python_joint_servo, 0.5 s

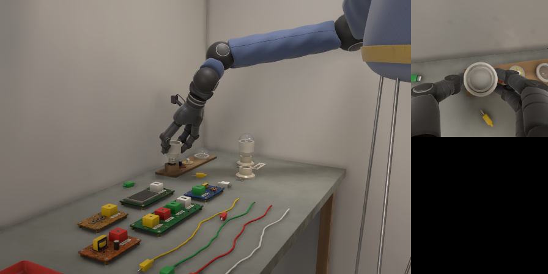R joints -40 60 25 110 -49 -47 -153, 481 -781 93, 36 -36 -86, -71 -70 0, 46, tips 0 -35 176, 15 34 178, -15 34 177. Torso joints 902. Base. Camera 527 583 408, -11 -97 -20, -99 11 2
arm.servo_j([-0.705, 1.039, 0.439, 1.928, -0.852, -0.823, -2.678])
arm.gripper.move(0.046)
arm.move_thumb(0.000, -0.035, 0.176)
arm.move_index(0.015, 0.034, 0.178)
arm.move_middle(-0.015, 0.034, 0.177)
torso.move(0.902)
base.move(0.000, 0.000, 0.000)

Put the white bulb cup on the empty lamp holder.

arm.servo_j([-0.844, 0.952, 0.625, 2.037, -1.032, -0.848, -2.480])
arm.gripper.move(0.032)
arm.move_thumb(0.000, -0.022, 0.173)
arm.move_index(0.015, 0.024, 0.176)
arm.move_middle(-0.015, 0.024, 0.175)
